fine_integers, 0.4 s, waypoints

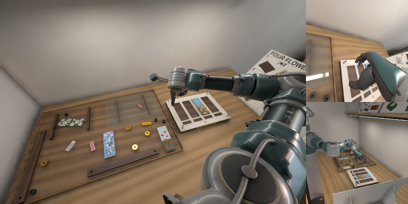R 404 -426 109, -1 0 -100, 51 -86 0, 63, tips 15 8 124, 24 86 125, 6 86 125, -10 41 65, -22 39 59. Base. Head -38 46. Camera 115 -55 560, 55 -42 -72, -61 -79 0
40418,-42573,10875,-30267,-8392,202,6297,1489,787,12440,2390,8602,12548,641,8566,12540,-1001,4079,6549,-2157,3913,5889,0,0,0,-6621,8044

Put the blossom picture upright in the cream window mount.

43512,-31808,10856,-25906,-17737,80,6330,1494,745,12440,2385,8629,12543,639,8585,12542,-1004,4034,6568,-2116,3911,5859,4,3,0,-6615,8045
